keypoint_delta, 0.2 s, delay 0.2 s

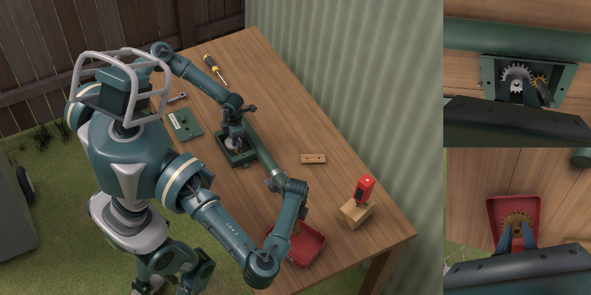R 183 1591 889, 0 100 0, 49 0 87, 21. L -2 1643 1285, 0 100 1, 31 1 -95, 23. Base. Camera 1678, -2 80 61, 100 3 0

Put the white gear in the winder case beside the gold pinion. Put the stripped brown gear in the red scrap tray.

R500508500511500518490500482 L500496500504500488496500512 B500500500
